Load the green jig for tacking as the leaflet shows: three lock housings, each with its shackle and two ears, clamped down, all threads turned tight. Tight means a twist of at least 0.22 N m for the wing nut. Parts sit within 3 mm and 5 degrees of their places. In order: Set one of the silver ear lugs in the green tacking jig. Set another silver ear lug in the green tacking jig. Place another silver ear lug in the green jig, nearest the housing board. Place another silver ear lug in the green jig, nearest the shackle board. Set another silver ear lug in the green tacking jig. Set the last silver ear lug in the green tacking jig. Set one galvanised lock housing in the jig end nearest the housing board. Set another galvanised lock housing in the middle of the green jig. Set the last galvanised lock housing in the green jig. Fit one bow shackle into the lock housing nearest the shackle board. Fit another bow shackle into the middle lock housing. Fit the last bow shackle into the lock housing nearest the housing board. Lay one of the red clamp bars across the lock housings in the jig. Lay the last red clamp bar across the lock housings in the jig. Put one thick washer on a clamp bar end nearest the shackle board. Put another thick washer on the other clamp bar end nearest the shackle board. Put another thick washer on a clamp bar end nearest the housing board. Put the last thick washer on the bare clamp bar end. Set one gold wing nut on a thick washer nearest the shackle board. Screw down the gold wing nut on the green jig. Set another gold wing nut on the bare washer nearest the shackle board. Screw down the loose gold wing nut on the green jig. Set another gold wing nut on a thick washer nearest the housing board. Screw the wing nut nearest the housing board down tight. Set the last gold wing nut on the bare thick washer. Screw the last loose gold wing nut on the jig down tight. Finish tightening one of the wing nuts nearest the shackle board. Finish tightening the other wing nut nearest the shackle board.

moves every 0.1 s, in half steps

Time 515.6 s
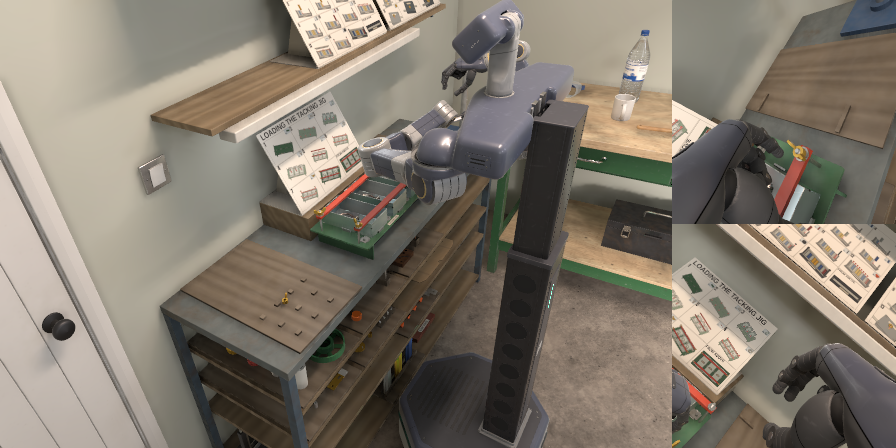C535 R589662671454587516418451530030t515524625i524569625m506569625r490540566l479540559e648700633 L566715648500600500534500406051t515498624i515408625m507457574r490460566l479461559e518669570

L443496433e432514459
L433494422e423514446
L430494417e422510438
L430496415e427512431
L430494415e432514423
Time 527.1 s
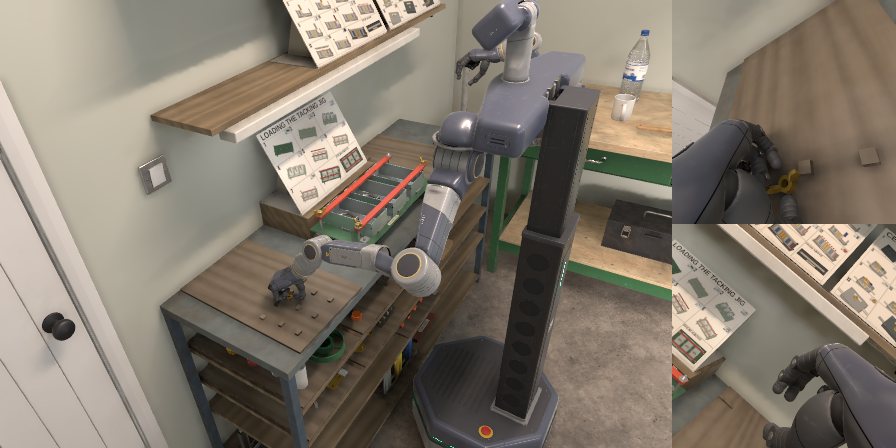C535 R606661692455588517418452530030t515524625i524569625m506569625r490540566l479540559e665700654 L447759528500600500597500476017t517476606i517430607m506457575r490460566l478461559e532693472

L502510499
hold
L502500499
hold
hold
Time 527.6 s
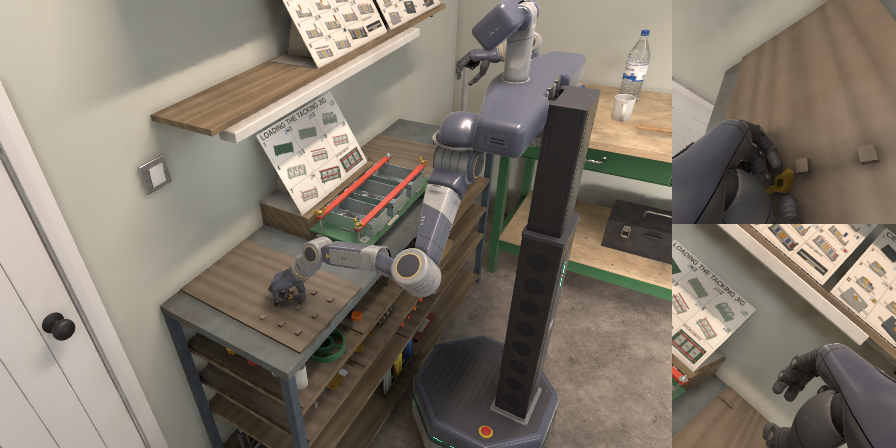C535 R606662692455587517418452530030t515524625i524569625m506569625r490540566l479540559e665700654 L447760528500600500597500476017t517476606i517430607m506457575r490460566l478461559e532693472

hold
Lt500495500i500505500
hold
Li500505500
Li500505500
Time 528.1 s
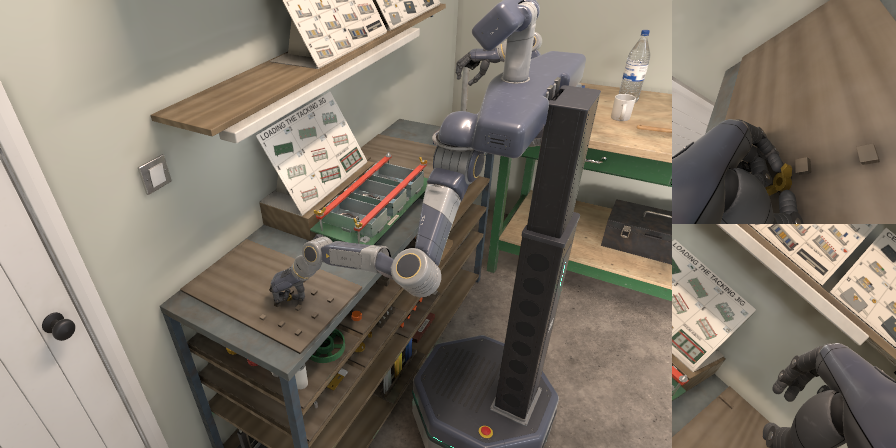C535 R606662692455587517418452530030t515524625i524569625m506569625r490540566l479540559e665700654 L447760528500600500597500476010t517471606i517435608m506457574r490460566l478461559e532693472

Lt500499500i500505500
Lt501498500i501505500
Lt501497500i501505500
Lt500497500i501505500
Li500503500
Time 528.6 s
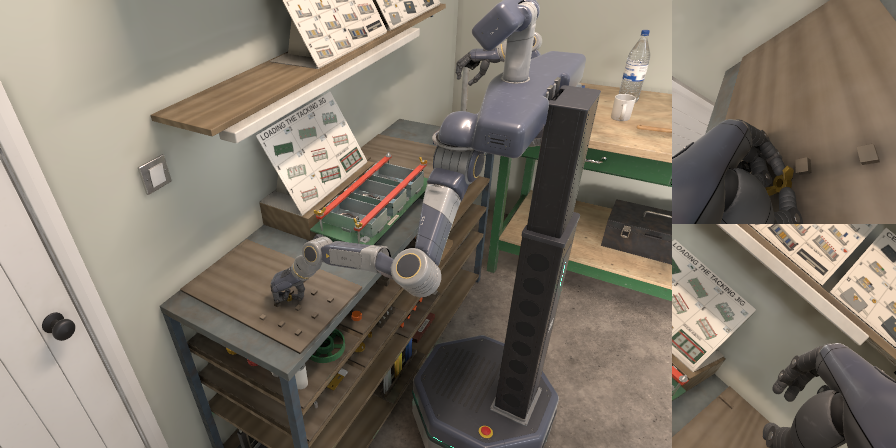C535 R606661692455587517418452530030t515524625i524569625m506569625r490540566l479540559e665700654 L447760528500600500597500476005t518469607i519441609m506457574r490460566l478461559e532693472

Lt500498498i500503498m500500499r500500499
Lt501494496i501507495m501500497r500500497l501500497
Lt501491495i502510494
L502496499i502510494m500500497r500500497
L502488499t500491496m500500497r500500497l501500498
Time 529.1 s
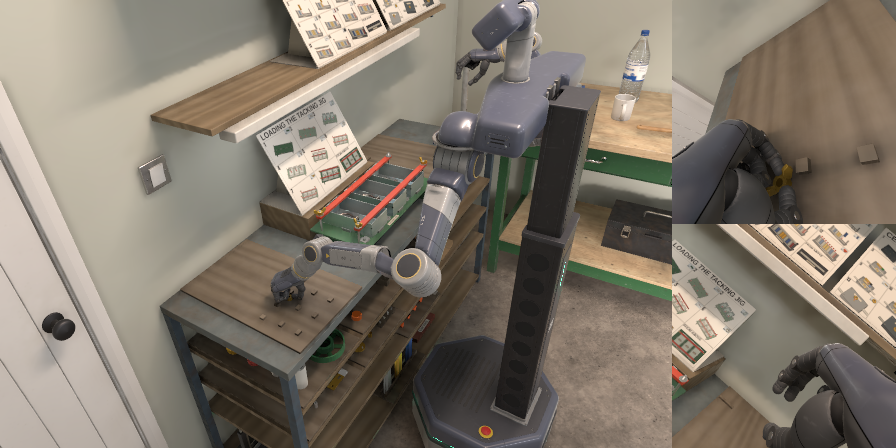C535 R606661692455587517418452530030t515524625i524569625m506569625r490540566l479540559e665700654 L447759528500600500597500476004t519467606i518441608m507457571r490460563l479461557e532693472

L502478499t499495498i501507496m500500497r500500497l501499498
L502470499t499496498i501507497m500500497r500500497l500500498e493482490
L504458502m500500497r500500497l500500498
L507442510m500500497l500500498
L513428522m500500497r500499497l500499498
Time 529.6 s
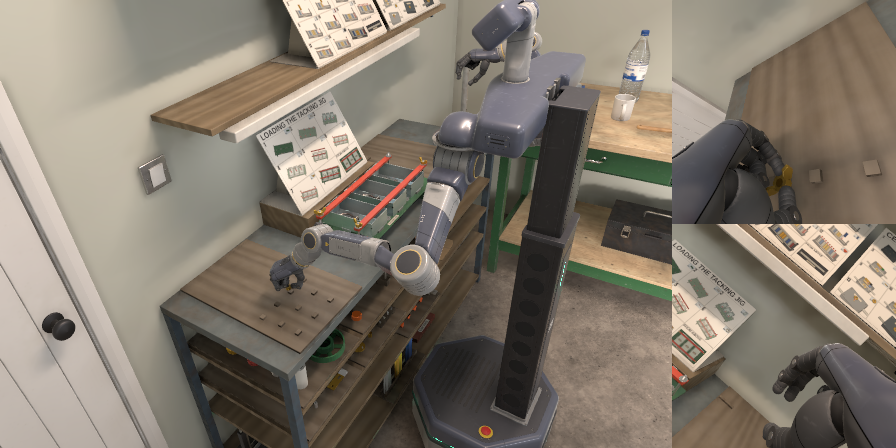C535 R606661692455587517418452530030t515524625i524569625m506569625r490540566l479540559e665700654 L448748530500600500597500477004t518467606i518441609m507457566r491460559l479460553e531689470

L526422543499504498500e481472494
L536424561500508500500m500499498l500499499e474470499
L544436572500512500500m500499498r499499499l500499499
L547446580502512499500t500495497i502508495
L549454583502512499500t500493497i502510495m500499499r499498499l500499499
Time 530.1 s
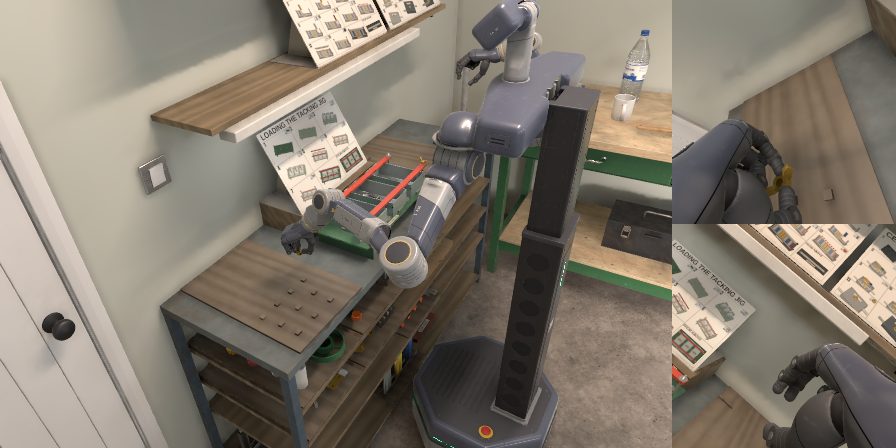C535 R606662693455587517418452530030t515524625i524569625m506569625r490540566l479540559e665700654 L459730548500600500595500468004t518467606i518441609m507456563r490459556l478459551e525684471

L550460585500514500500t500494497i502509495e455488530
L551464586500516500500t499495498i501508496e449486536
L551468586500516500500e450492543
L552472588500518500500t499496498i501507496e450494550
L552476588500518500500t500496498e450494557
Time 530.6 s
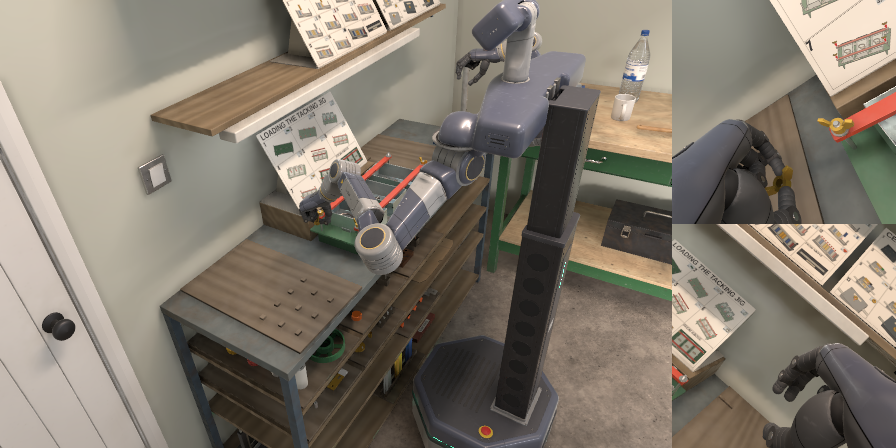C535 R606661693455587517418452530030t515524625i524569625m506569625r490540566l479540559e665700654 L471722570500600500590500456005t517467607i518441609m506455563r490457556l478458551e512681481

L554478589502518499500e450494565
L552480591502520499500e452492571
L552482591500520500500e454492577
L554484589500520500500e460492582
L554486589500520500500e465492586
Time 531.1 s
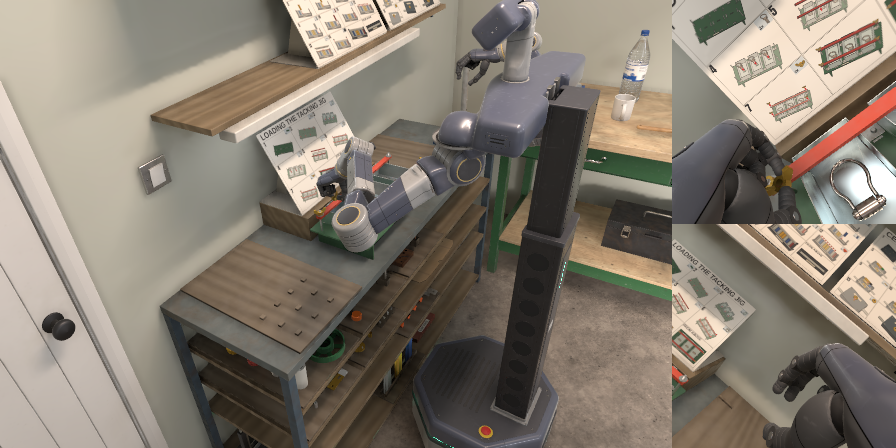C535 R606661693455587517418452530030t515524625i524569625m506569625r490540566l479540559e665700654 L487717597500600500579500439005t518467607i518441609m506455563r490457556l478458551e499679501

L554486589502520499500e471490587
L554488589502520499500e478490589
L554488589501520502500e483490590
L554490589501520502500e490490593
L554494589502520499500e496490588
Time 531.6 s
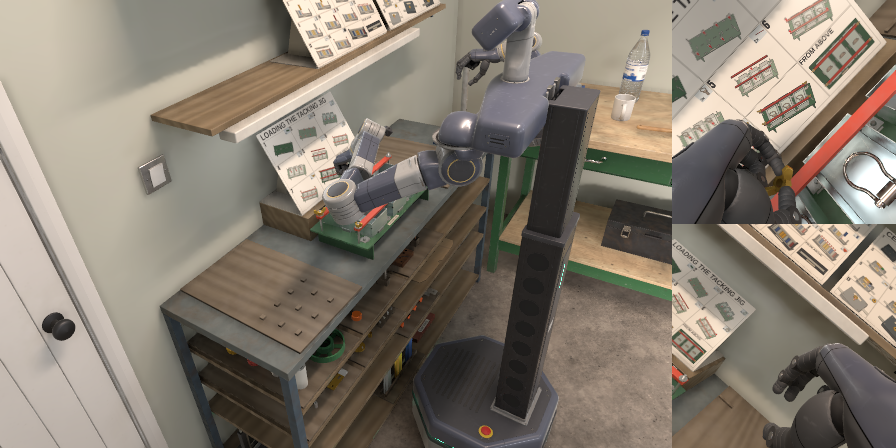C535 R606662693455588517418452530030t515524625i524569625m506569625r490540566l479540559e665700654 L501714623500600500566500425005t518467607i518441609m506455563r490457556l478458551e494676526

L554494589502518499500e503488591
L552494588501518502500t500495498i502508495e510488591
L554496589501518502500e516490589
L554496589502516499500t500494497i502509494e522490587
L552498588502514499500t500493497i501510494e529490585
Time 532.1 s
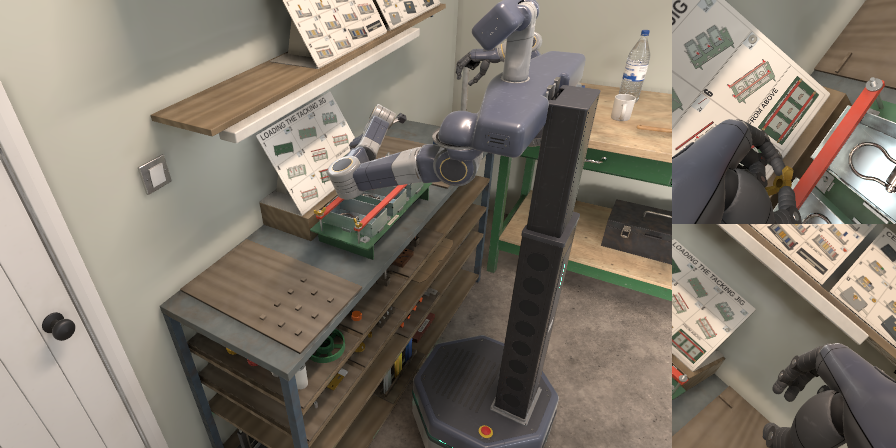C535 R606662693455587517418452530030t515524625i524569625m506569625r490540566l479540559e665700654 L515713648501600499553499415005t518467607i519441609m506455563r490457556l478458551e497673551

L552500588503512500500t501492496i502511493e536488585
L554502589503512500500t501490495i503512492e543488585
L552504588503512500500t501489495i503513492e549488583
L552506588502510499500e557490580
L548510581503508500500e559492573
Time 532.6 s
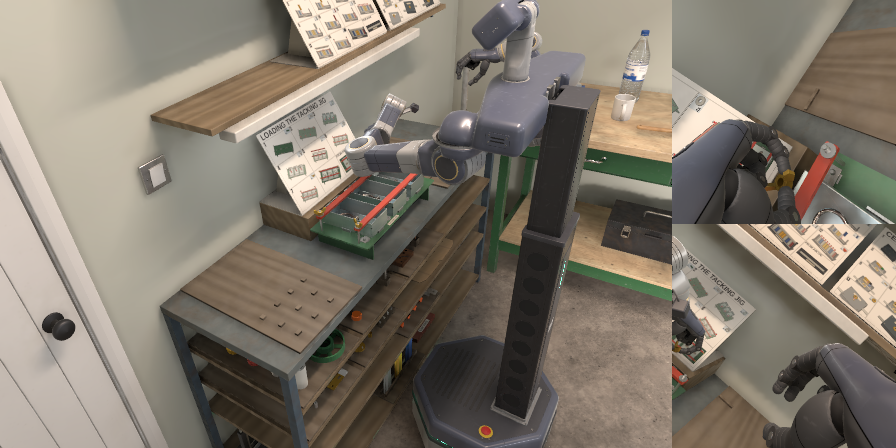C535 R606662693455587517418452530030t515524625i524569625m506569625r490540566l479540559e665700654 L528715671501600500544499410004t517467607i524442608m506455563r490457556l478458551e509669574

L541514569501504502500
L527520549
L516524526
L506522508
Lt504489494i497512492
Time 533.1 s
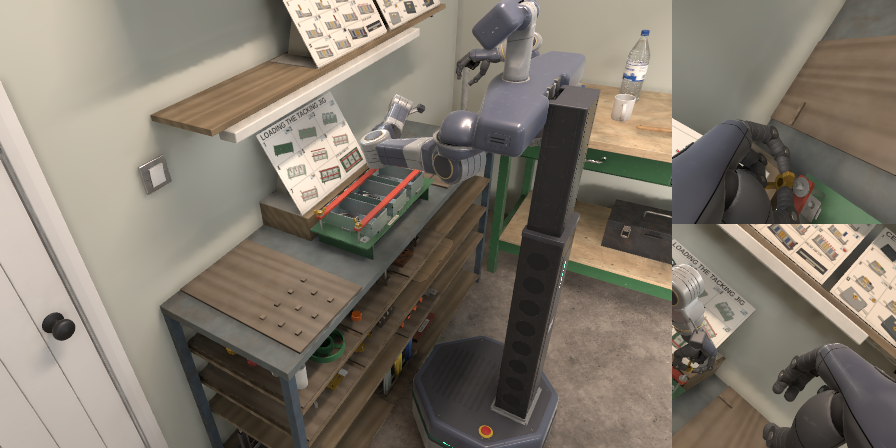C535 R606662693455587517418452530030t515524625i524569625m506569625r490540566l479540559e665700654 L535721683500600499543499410003t516467607i524442608m506455563r490457556l478458551e520670584

hold
hold
L500498497
hold
hold
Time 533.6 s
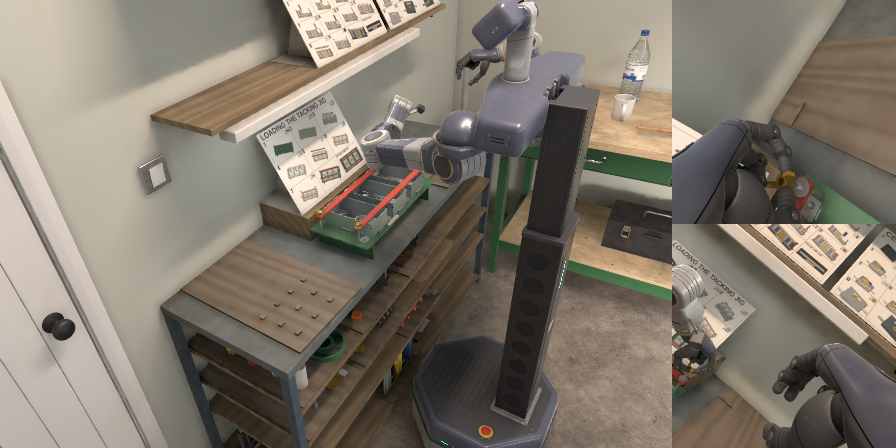C535 R606662693454587517418452530030t515524625i524569625m506569625r490540566l479540559e665700654 L535721683500600500543500410003t517467607i525443608m506455563r490457556l478458551e520670584

L499498496t505489494i496513491
hold
hold
Li501512493
Lt499490494i502510494
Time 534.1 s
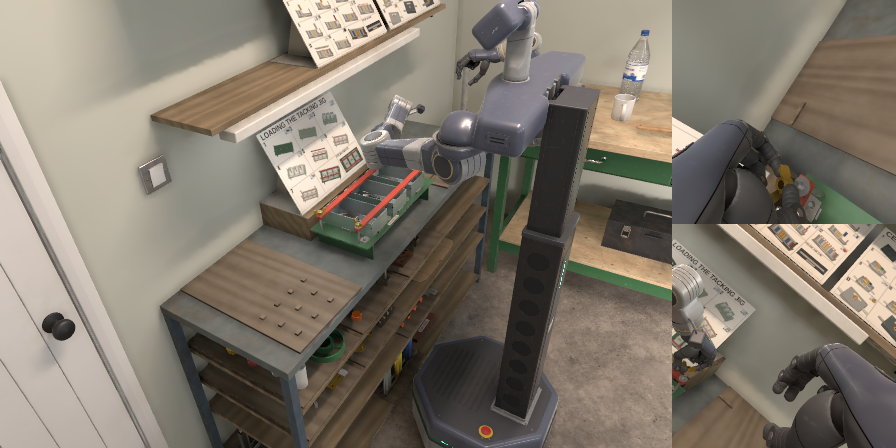C535 R606662693454587517418452530030t515524625i524569625m506569625r490540566l479540559e665700654 L535721683500600500543500410004t522468607i518442608m506455563r490457556l478458551e520670584

Lt498494497i501506497m500500499r500499499
L500502497497500502500t497495497i501505497
L502506499495500506500
L506508501494500509500
L506508501493500510500
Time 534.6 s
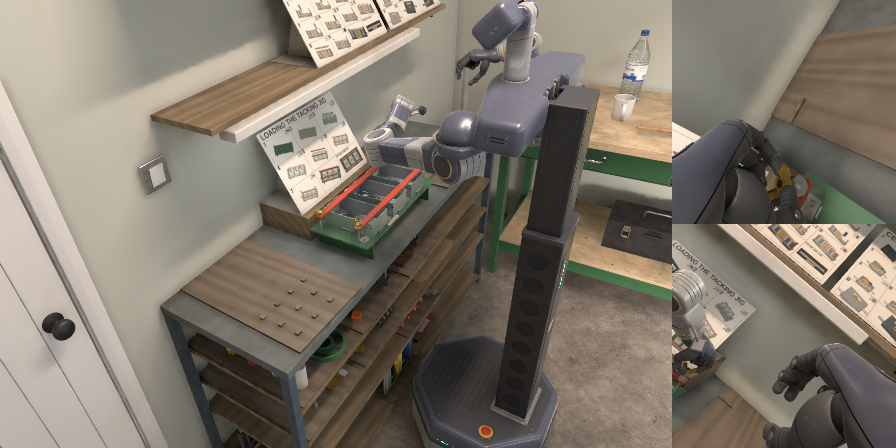C535 R606662693455587517418452530030t515524625i524569625m506569625r490540566l479540559e665700654 L535722683496600497543498410004t520467607i518441608m507455562r490457555l478458551e522670586

L503508500491500509500
L503508500491500509500
hold
L500500497
hold
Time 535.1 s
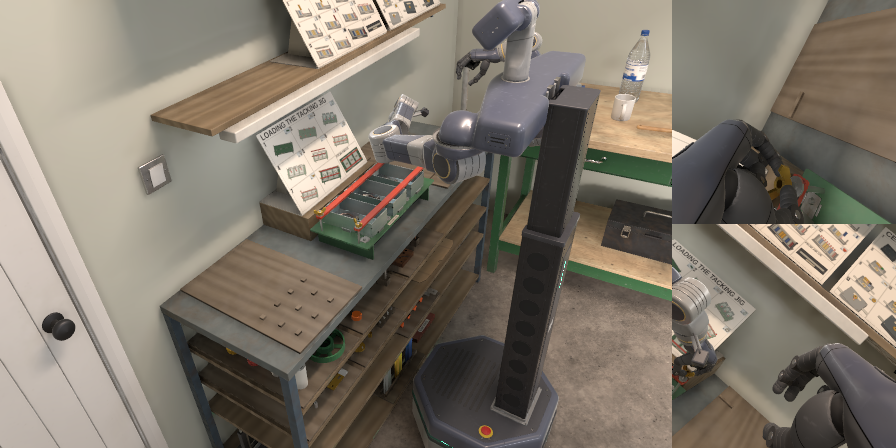C535 R606662693454587517418452530030t515524625i524569625m506569625r490540566l479540559e665700654 L536724684491599491543496410004t520467607i518441608m507455562r490457555l478458551e527669589

hold
L502500496501500502500
L505502497500500503500
hold
hold
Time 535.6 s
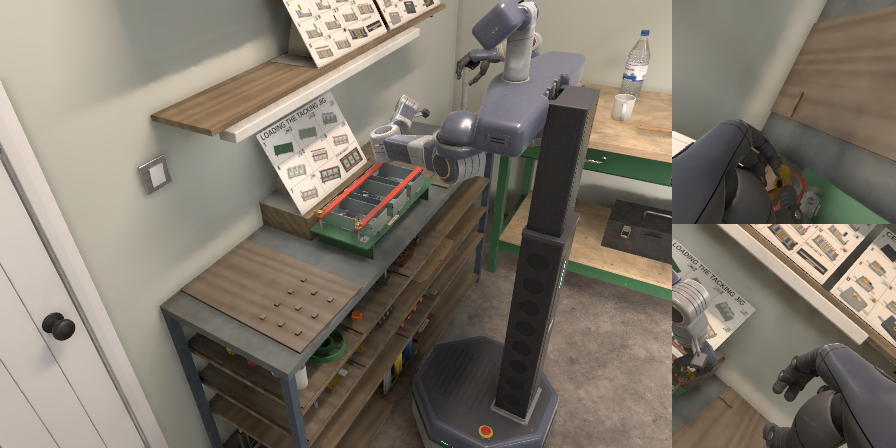C535 R606662693454587517418452530030t515524625i524569625m506569625r490540566l479540559e665700654 L536724684489599491543496410004t520467607i518441608m507455562r490457555l478458551e527669589

hold
hold
L496502498501500502500
L494506499
L498510497t498496497i501507496m500500501
L500512497t498495497
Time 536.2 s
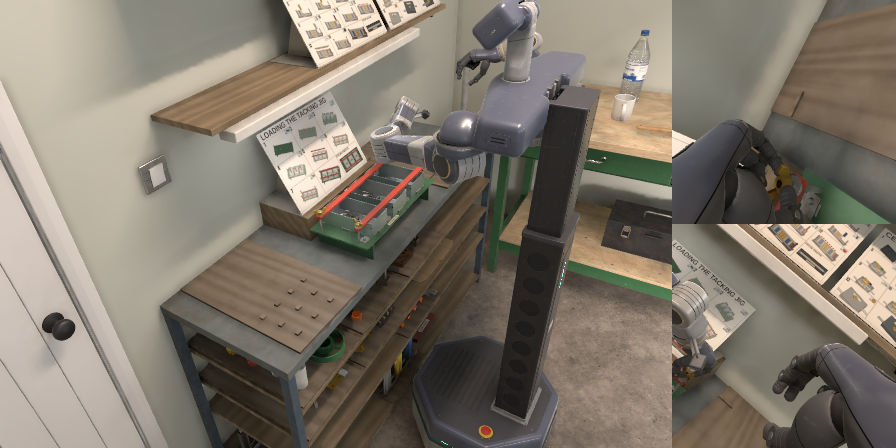C535 R606662693454587517418451530030t515524625i524569625m506569625r490540566l479540559e665700654 L536726684489599491543497410005t519467607i518441608m506455562r490457555l478458551e527669589

L500512497t499494497i502508495
L499508498t499496498i501507497
hold
Lt499494497i501507497
Lt499492496i502508496
Lt499491495i502509495
Lt499490494i502510494
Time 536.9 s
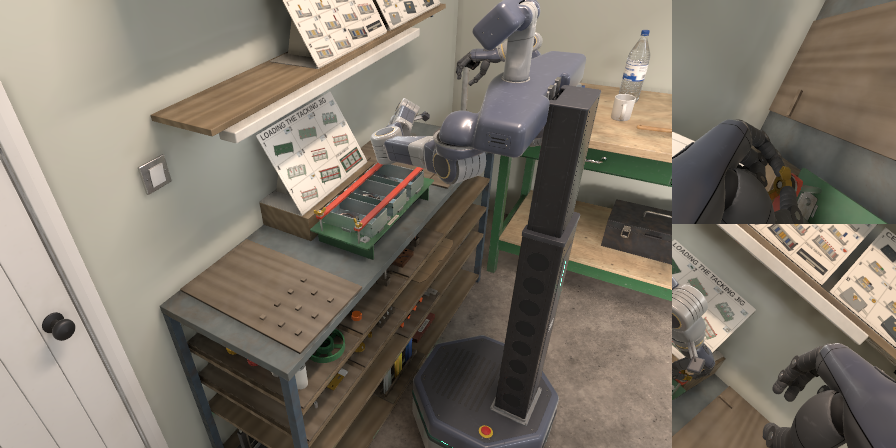C535 R606662693454587517418452530030t515524625i524569625m506569625r490540566l479540559e665700654 L536727684489599491543497410005t519468607i519442608m506455563r490457555l478458551e528670589

Lt500489494i502511494
Lt500488494i502512493
hold
Lt499488494
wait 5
Lt500493497i501507497
Lt500499500i500501500
Lt500501500i500499500
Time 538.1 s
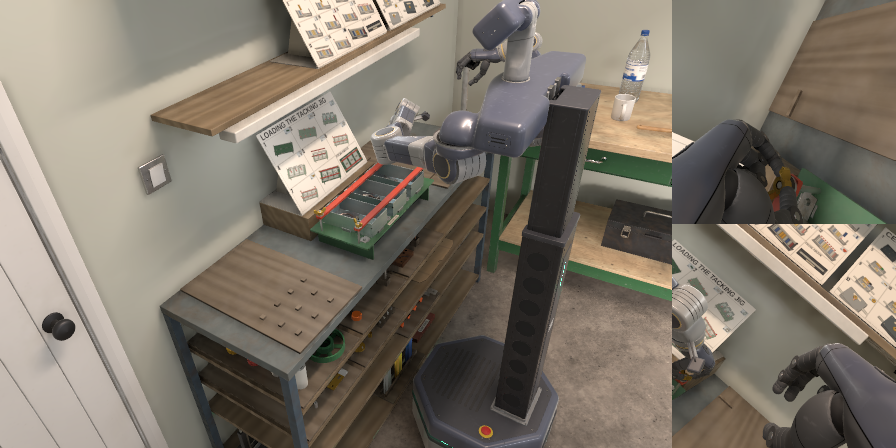C535 R606662693454587517418452530030t515524625i524569625m506569625r490540566l479540559e665700654 L536727684489599491543497410005t519468607i518442608m506455563r490457555l478458551e528670589

Lt500503501i500497500
Lt500504500i500495500
Lt499507500i499491500m500501502r500501502l500501501
Lt498515500i498485500m500501506r500501504l500502504
Lt496517508i497479509r500502507l501503504
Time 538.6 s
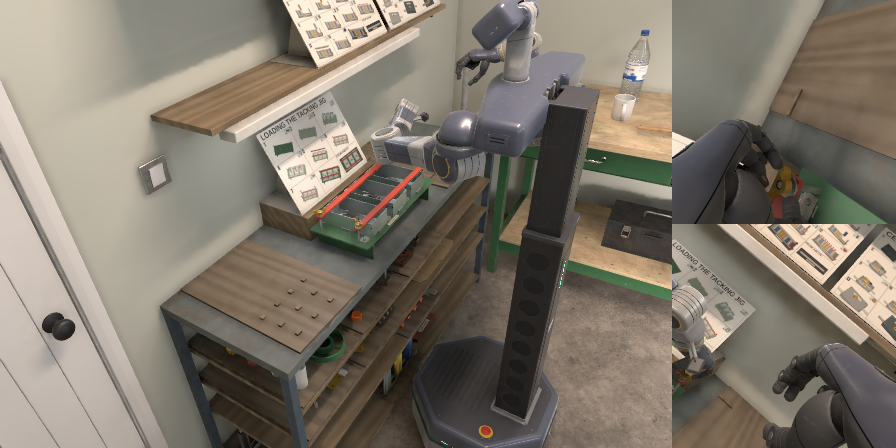C535 R606662693454587517418452530030t515524625i524569625m506569625r490540566l479540559e665700654 L535728684489599491543497410024t518481608i517428609m506456567r490458558l478460553e528670589

Lt497518515i498480517m500500506r500501504l501501505
Lt500513514m500500506
Lr500500502l500500503
Li500497502m500500503
Lt499501501r500500502l500500502
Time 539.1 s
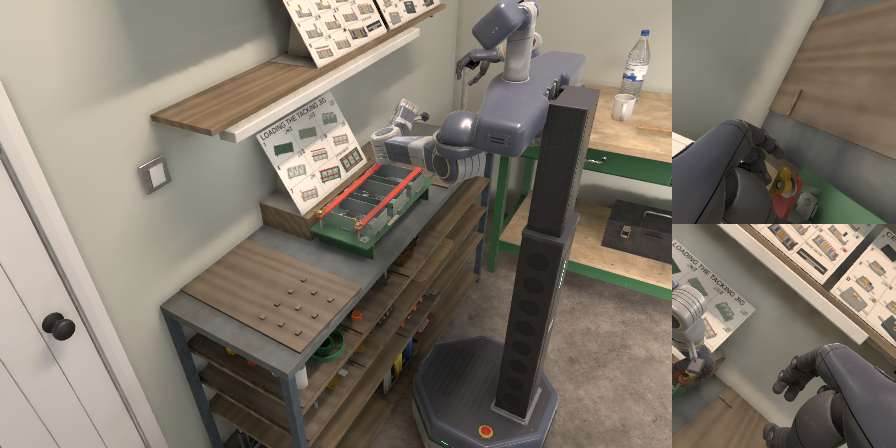C535 R606662693454587517418452530030t515524625i524569625m506569625r490540566l479540559e665700654 L535728684489599491543497410049t517497624i515409626m506456574r490459563l478461558e528670589

Lt498502501i500498500r500500502
Ll501500501
hold
Lr500501501
L502496496
L502494496r500501501
L499488496
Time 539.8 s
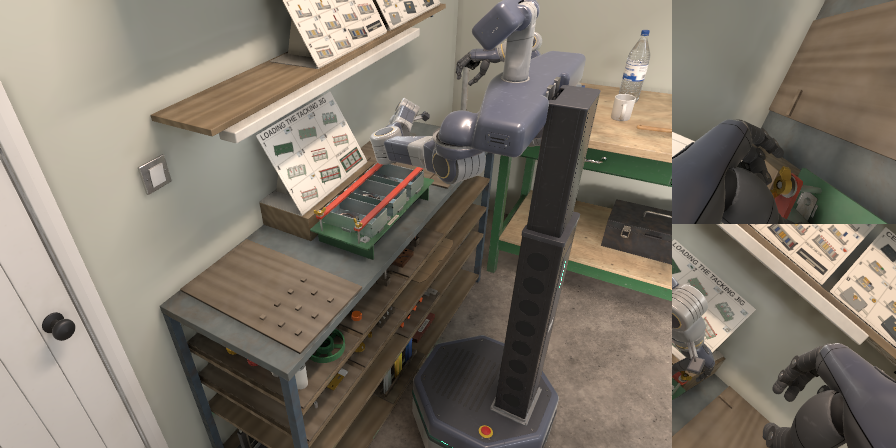C535 R606662693454587517418452530030t515524625i524569625m506569625r490540566l479540559e665700654 L536727684489599491543497410052t515499625i515408625m506456574r490460566l479461559e528670589

L499482496
L500474497
L502470496502498499500e497482502
L506470491503492498500
L508472484504484495500
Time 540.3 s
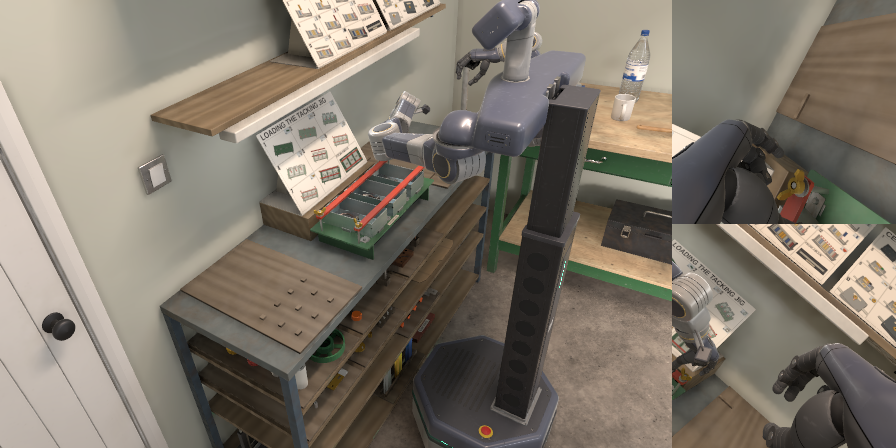C535 R606662693454587517418452530030t515524625i524569625m506569625r490540566l479540559e665700654 L536720683490599492547498412052t515499625i515408625m506456574r490460566l479461559e526667589

L515476480507476493500
L520480476509472491500
L522484472509472491500
L522488472510474493500
L520490473508478494500
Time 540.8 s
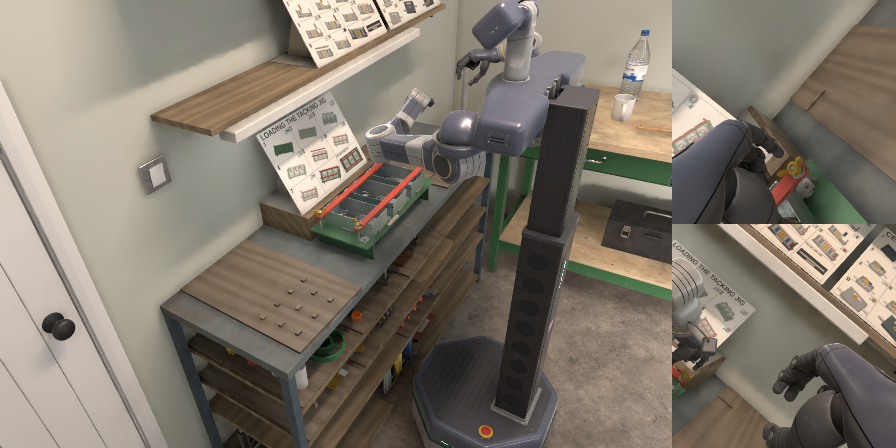C535 R606662693454587517418452530030t515524625i524569625m506569625r490540566l479540559e665700654 L542716677499600499567500426052t515499625i515408625m506456574r490460566l479461559e524667587

L517492478505486497500
L509496489502494499500
hold
hold
L502502486497500500500e496496498
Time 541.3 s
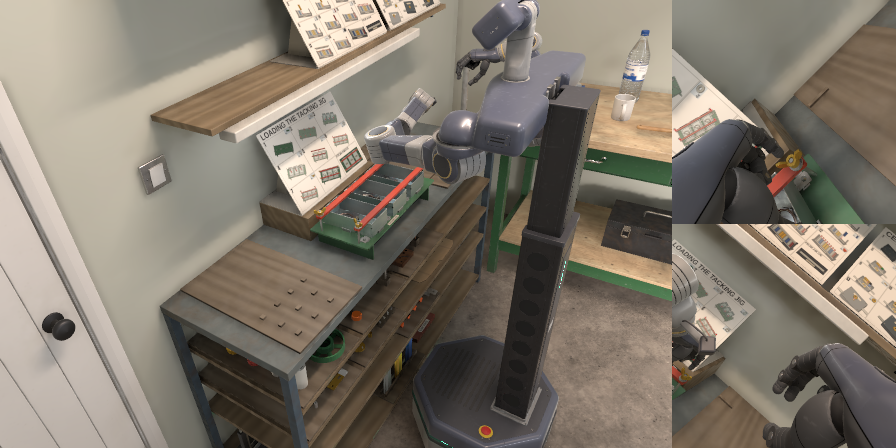C535 R606662693454587517418452530030t515524625i524569625m506569625r490540566l479540559e665700654 L544715676500600500570500429052t515499625i515408625m506456574r490460566l479461559e523668587

L507504475e491498494
L507512475
L506520481
L504524488
L501524494
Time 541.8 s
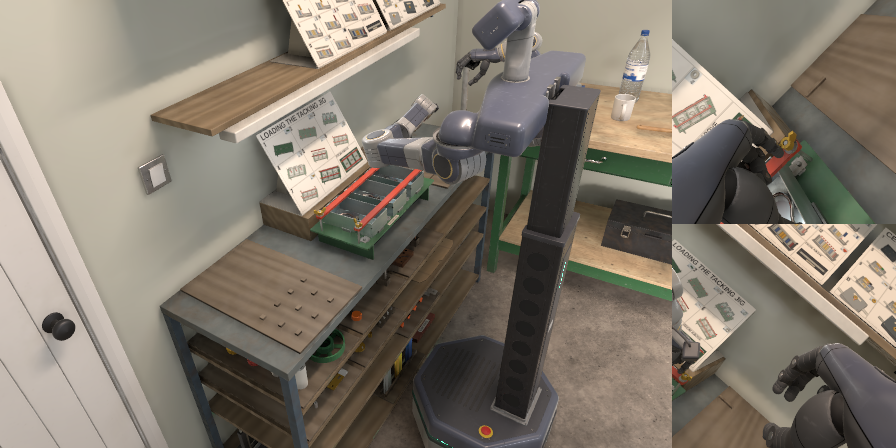C535 R606662693454587517418452530030t515524625i524569625m506569625r490540566l479540559e665700654 L545720671500600499570500429052t515499625i515408625m506456574r490460566l479461559e522670585

L493514497
L487504499
L480500499
L480500502
L476500512
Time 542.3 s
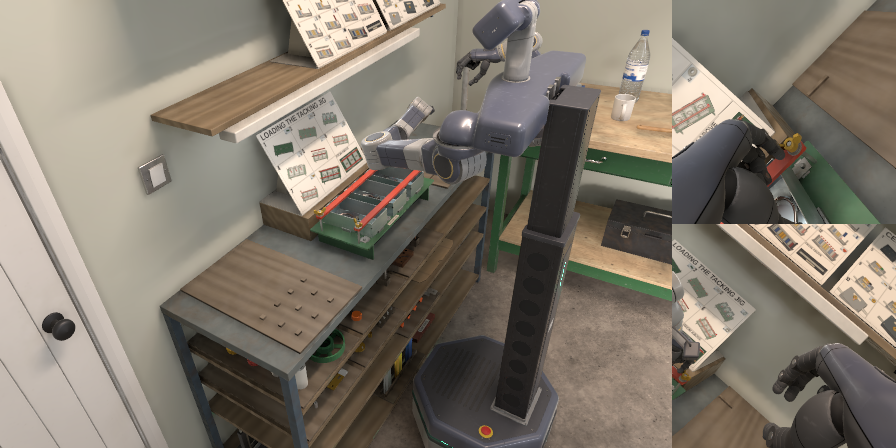C535 R606662693454587517418451530030t515524625i524569625m506569625r490540566l479540559e665700654 L541722672500600499570500429050t515499625i516412626m506456574r490460566l479461559e521671584

L478500521i499496500
L489498525
L500498527i499495500
L513498522i500496499
L523498518i501496499e525486521
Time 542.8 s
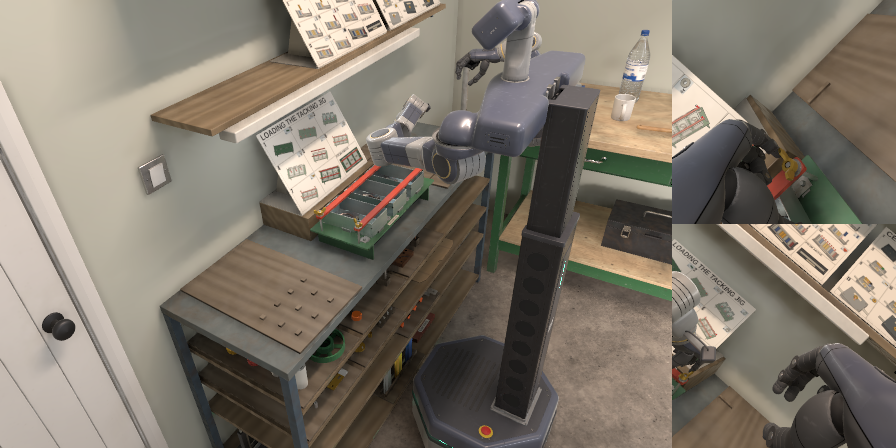C535 R606662693455588517418452530030t515524625i524569625m506569625r490540566l479540559e665700654 L540722679500600499571499429052t515499625i514407625m506456574r490460566l479461559e525670587

L531498510e523490518
R502498496 L534496500i502500500
L532498490
L529498482i501503501
L521498475i501505501
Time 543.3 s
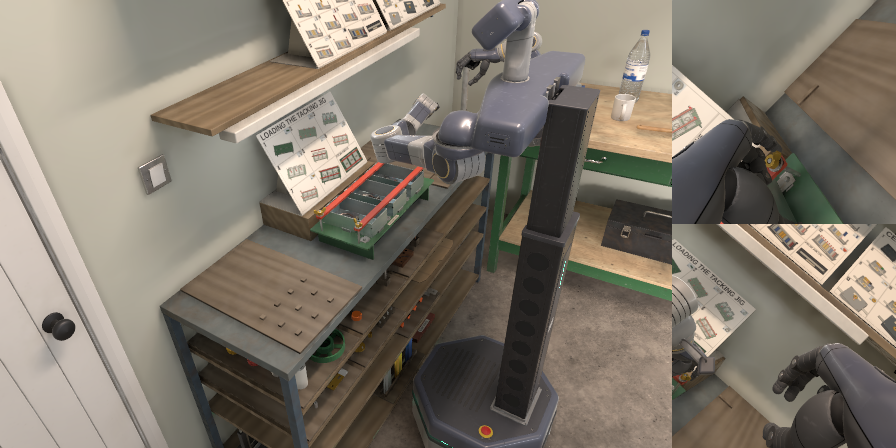C535 R606662693455587517418452530030t515524625i524569625m506569625r490540566l479540559e665700654 L547722678500600500570500429055t515499625i515402624m506456574r490460566l479461559e528669589

L512500469i501506501
L501500467i501508501
L488498469i500509501
L477498475
L470500482i499506501
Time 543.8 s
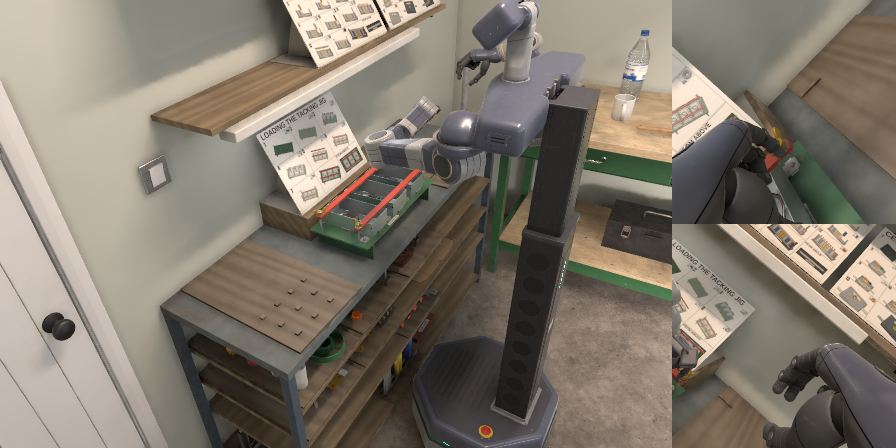C535 R606662693454587517418451530030t515524625i524569625m506569625r490540566l479540559e665700654 L546722672500600500570500428050t515499625i517411626m506456574r490460566l479461559e523671585

L465500493
L465500503i498500500
L469500512i498497499e501490504
L475500520i497495499
L486498525i498493499
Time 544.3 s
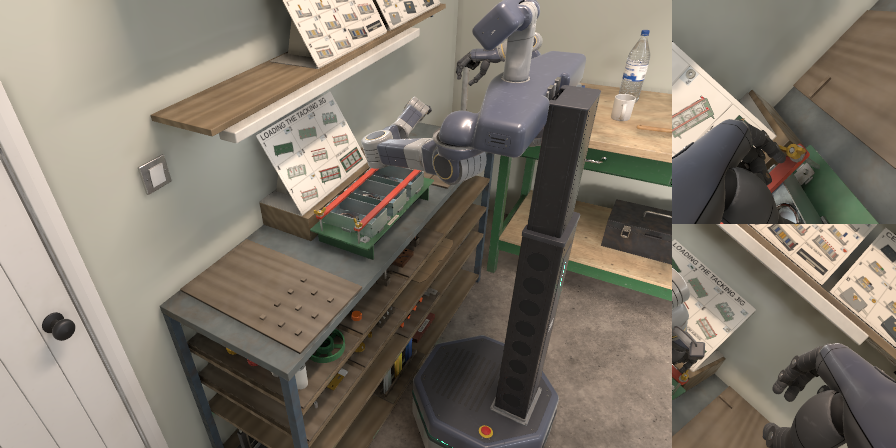C535 R606662693454587517418452530030t515524625i524569625m506569625r490540566l479540559e665700654 L539722675500600499570499429048t515499625i514415626m506456574r490460566l479461559e521670584

L498498528i499491499
L513498525i500492499
L524498520i501493499
L530498511
L533498501i502498500
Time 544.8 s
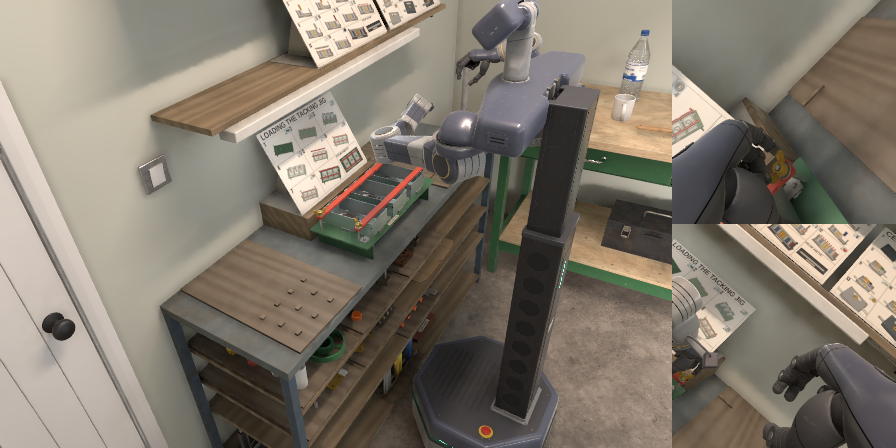C535 R606662693454587517418452530030t515524625i524569625m506569625r490540566l479540559e665700654 L543722680500600499571499429054t515499625i513404624m506456574r490460566l479461559e528669589

L532498490
L529498482i502502501
L521498475i502504501
L512498469i502506502
L501500467i501508502e479500488
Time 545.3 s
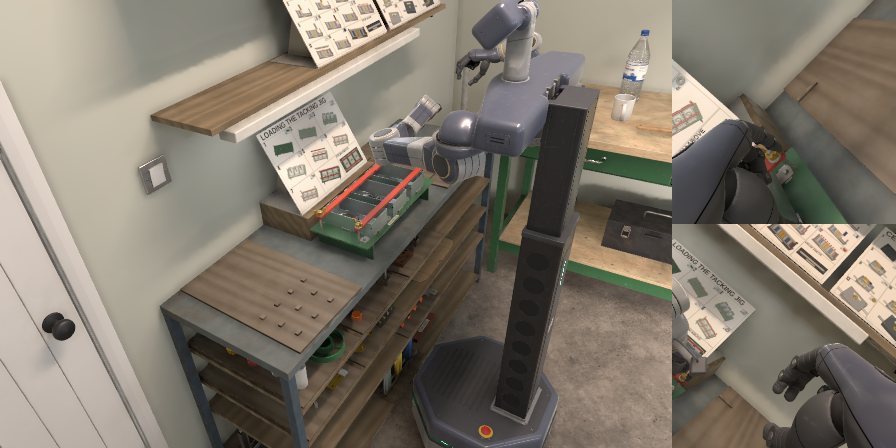C535 R606662693454587517418452530030t515524625i524569625m506569625r490540566l479540559e665700654 L548722676500600500570500429055t515499625i516402624m506456574r490460566l479461559e527671588

L490500468i500509502
L479500473i499509501
L470500482i499508500
L464500494
L463500504i498501499
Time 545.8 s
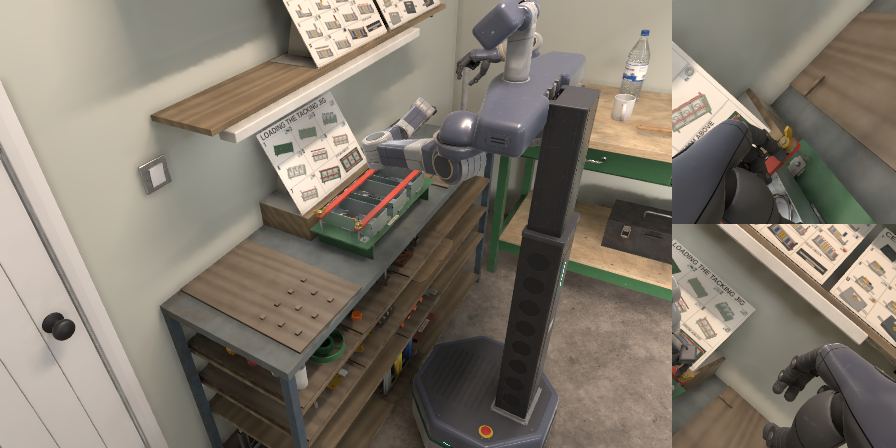C535 R606662693454587517418452530030t515524625i524569625m506569625r490540566l479540559e665700654 L543722672500600500570500428048t515499625i517415626m506456574r490460566l479461559e521671584

L468500513i497497499
L475500520i497495499
L486498525i498492500
L499498526i499491500
L513498525i500492500
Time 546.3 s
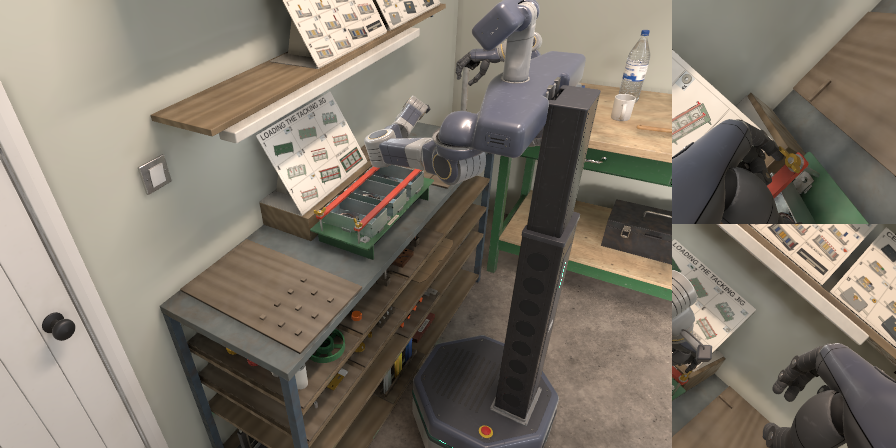C535 R606662693455588517418452530030t515524625i524569625m506569625r490540566l479540559e665700654 L539723678500600499570499429051t515499625i513410626m506456574r490460566l479461559e523670586

L522498521i501494499
L530498511
L533498501e518494512
L532498490i502500500e507492507
L531498481e501500502
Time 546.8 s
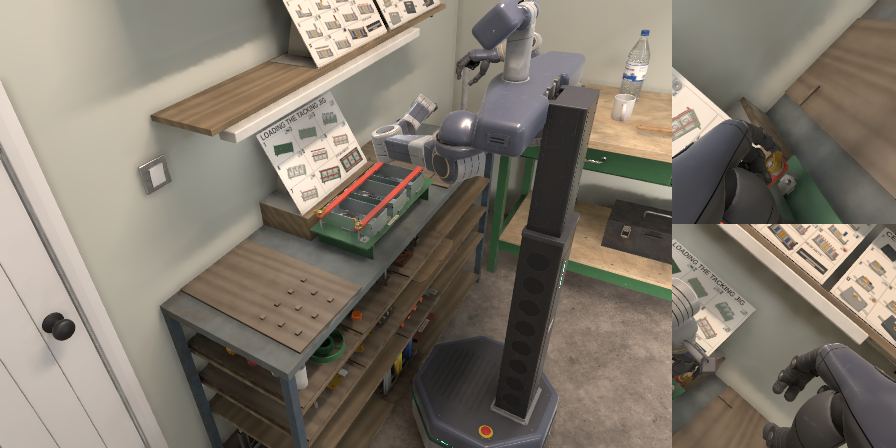C535 R606662693455587517418452530030t515524625i524569625m506569625r490540566l479540559e665700654 L546723679500600499571500429055t515499625i514403624m506456574r490460566l479461559e528669590

L520500473i502504501
L512500469i502506501
L500500468i501508502
L490500468i500509502
L483500476i499509501
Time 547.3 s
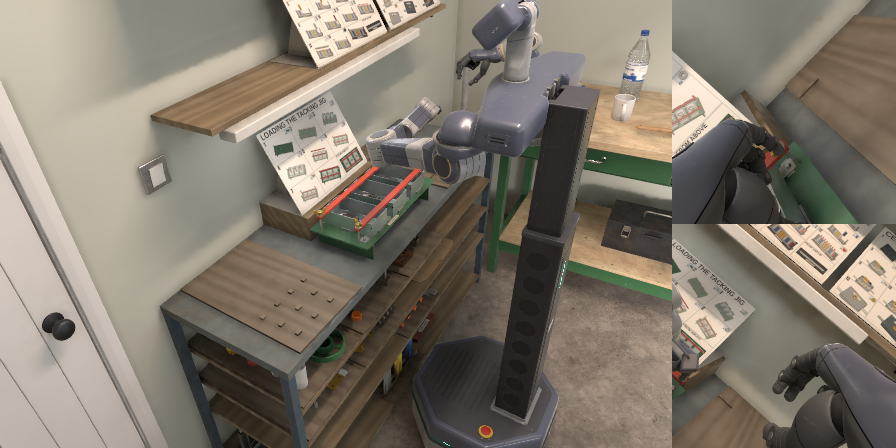C535 R606662693454587517418452530030t515524625i524569625m506569625r490540566l479540559e665700654 L547723673500600500570500428052t515499625i517407626m506456574r490460566l479461559e524671586

L477502482
L477500489i498504500
L479500495
L480500497i498499500
L480500497i498497500
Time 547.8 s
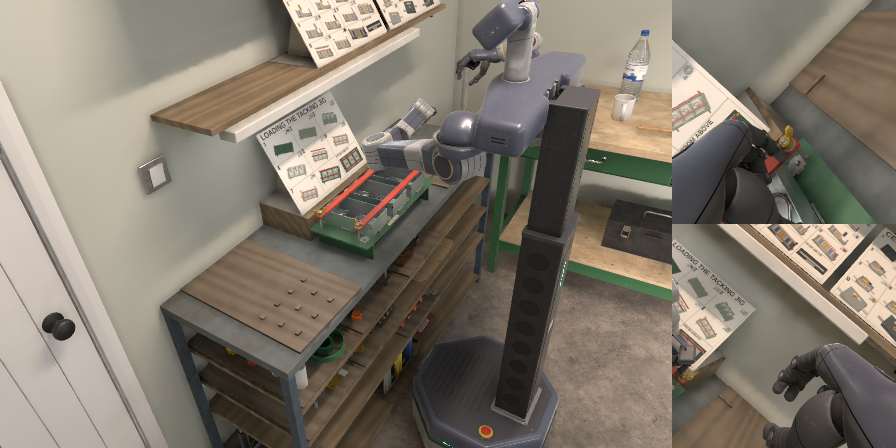C535 R606662693454587517418452530030t515524625i524569625m506569625r490540566l479540559e665700654 L543723671500600500570500428049t515499625i516414626m506456574r490460566l479461559e521672584

L480498499i498495499
L481498504i498494499
L481498508i498493499
L484500512i498492499
L488500514i499491499
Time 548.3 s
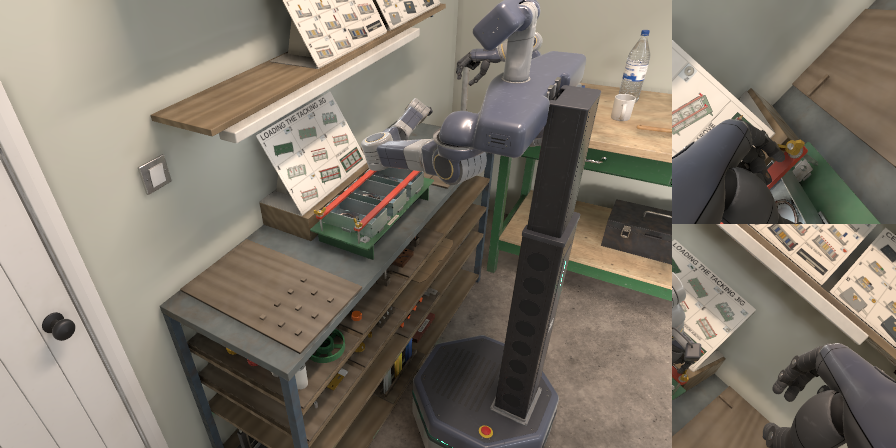C535 R606662693454587517418451530030t515524625i524569625m506569625r490540566l479540559e665700654 L540723673500600499570499428049t515499625i514414626m506456574r490460566l479461559e521672584

L490498514i499490499
L493498510i500489498
Li500487498
Li501486498
L493498505i502484498
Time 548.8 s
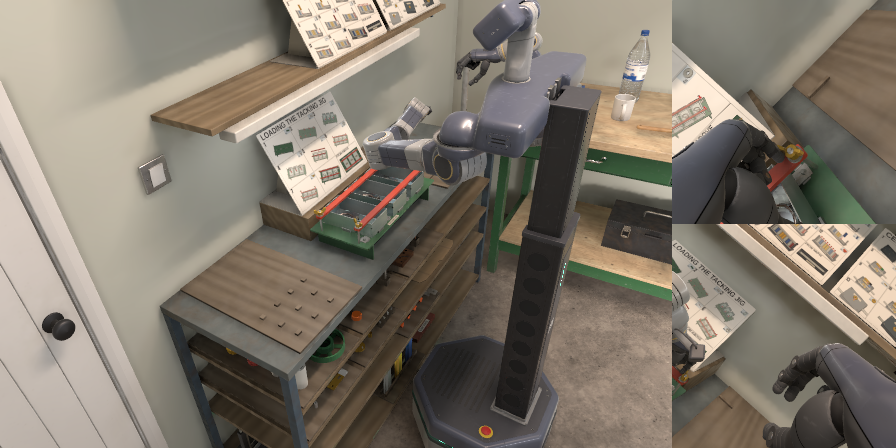C535 R606662692454587517418451530030t515524625i524569625m506569625r490540566l479540559e665700654 L540723674500600499570499429049t515499625i513414626m506456574r490460566l479461559e522671585

Li502484497
Li502483497
L496498508i502483497
L498498514i503485497e510490510
L503498518
